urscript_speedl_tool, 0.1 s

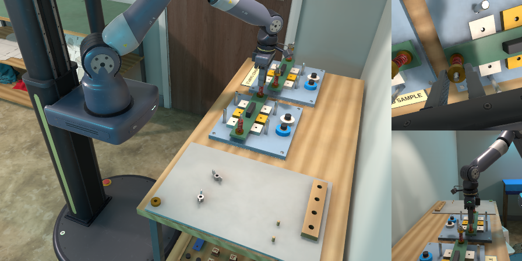R 252 641 1118, 1 100 0, -41 0 -91, 27. Base. Camera 1531, 0 62 79, 100 -1 0

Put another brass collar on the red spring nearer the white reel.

speedl(in_tool([0.000, 0.000, 0.000, -0.02, 0.00, 0.00]), a=5)
rq_move(170)
set_base([0.000, 0.000, 0.00])
